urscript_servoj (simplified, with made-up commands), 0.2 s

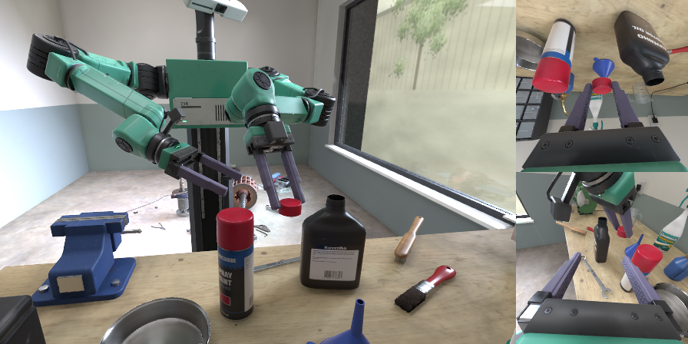R joints 109 47 -129 119 126 7 146, 513 10 198, 42 82 -37, 89 -46 -1, 80. L joints 71 28 -78 94 37 -86 78, 621 98 195, 59 14 -80, -23 97 0, 39. Torso joints 824. Camera 1037 -51 375, -93 22 -28, 22 97 1
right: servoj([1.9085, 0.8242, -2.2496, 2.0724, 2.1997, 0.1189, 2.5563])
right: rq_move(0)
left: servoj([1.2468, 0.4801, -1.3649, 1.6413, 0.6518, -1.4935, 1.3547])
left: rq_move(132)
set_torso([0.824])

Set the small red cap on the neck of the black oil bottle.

right: servoj([1.7984, 0.6145, -2.2083, 1.9010, 2.2848, 0.1925, 2.5148])
left: servoj([1.2800, 0.5615, -1.3102, 1.7266, 0.7097, -1.5474, 1.3122])
left: rq_move(255)
set_torso([0.825])
